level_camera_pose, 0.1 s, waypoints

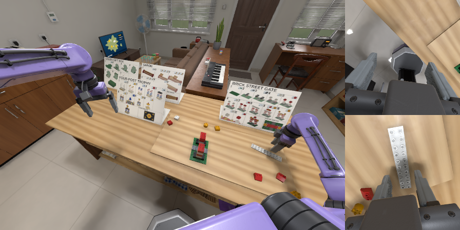R 579 587 339, 0 100 -1, 57 1 82, 45. L -300 338 367, 0 100 0, 97 0 25, 94. Base. Camera 672, 0 70 71, 100 0 0
R645647335500600499557501582045 L425584342500600500597500525094 B500500500

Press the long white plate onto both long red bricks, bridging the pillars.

R645647335500600500557500582045
